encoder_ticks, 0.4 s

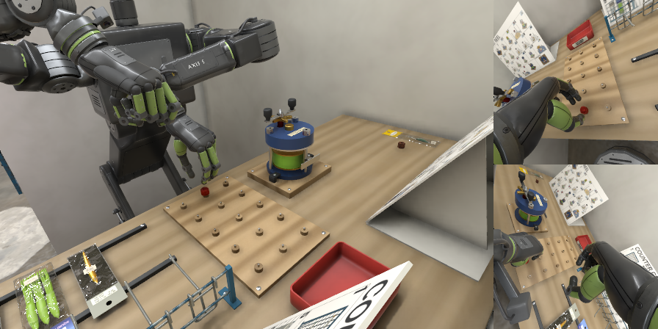R joints 123 56 -106 111 -78 59 -164, 464 -174 233, -1 0 -100, 77 64 0, 13, tips 18 27 106, 18 67 108, 6 43 74, -10 40 66, -22 39 60. L joints 96 -1 -100 104 62 -100 125, 412 -72 70, 1 0 -100, -94 -34 -1, 27, tips 14 -26 124, 24 -68 125, 6 -68 125, -10 -40 66, -21 -39 59. Torso joints 358. Base. Camera 920 -343 408, -67 55 -49, 66 75 -7
3452,2690,842,3315,1160,2720,182,13,18,27,106,18,67,108,6,43,74,-10,40,66,-22,39,60,3135,2033,905,3227,2752,913,3465,27,14,-26,124,24,-68,125,6,-68,125,-10,-40,66,-21,-39,59,358,0,0,2048

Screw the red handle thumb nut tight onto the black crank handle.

3452,2686,843,3313,1159,2720,185,14,18,26,106,17,68,108,6,44,74,-10,40,66,-21,39,59,3134,2038,903,3231,2750,914,3464,27,15,-26,124,24,-68,125,6,-67,125,-10,-40,66,-21,-39,59,358,0,0,2048
